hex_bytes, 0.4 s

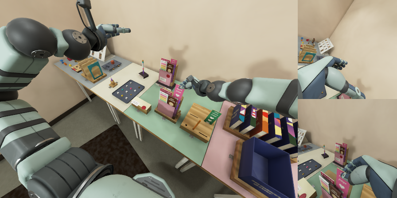R 163 357 395, -57 74 35, 46 -5 88, 0, tips 14 37 103, 18 47 103, 4 46 100, -9 34 55. L -102 121 459, 81 7 58, 58 -11 -81, 81, tips 13 10 103, 18 -89 104, 3 -89 105, -11 -90 102. Base. Camera 673, 0 75 66, 100 0 0

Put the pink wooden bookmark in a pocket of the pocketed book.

6E67E893C8047ED808FFF800800800800800800800800800800800800801805802800800800000800800800800800800800800800800800800800800800
